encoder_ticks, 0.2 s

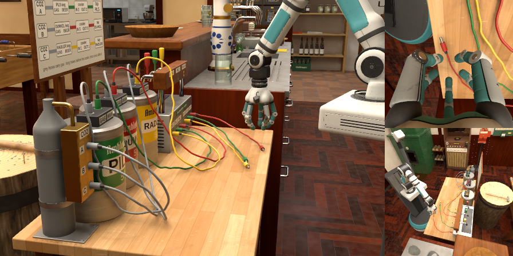R joints 2 23 125 0 34 31, 476 -18 94, -3 0 -100, 84 -55 -3, 49, tips 0 -32 147, 31 -10 147, 19 26 147, -19 26 147, -31 -10 147. Torso joints 632. Base. Camera -279 1492 547, 56 -79 -27, -82 -58 0
2076,2313,3466,2044,2432,2402,49,0,-32,147,31,-10,147,19,26,147,-19,26,147,-31,-10,147,632,0,0,2048

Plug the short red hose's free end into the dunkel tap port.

2087,2321,3472,2092,2434,2449,49,0,-33,147,31,-10,147,19,26,147,-19,26,147,-31,-10,147,632,0,0,2048
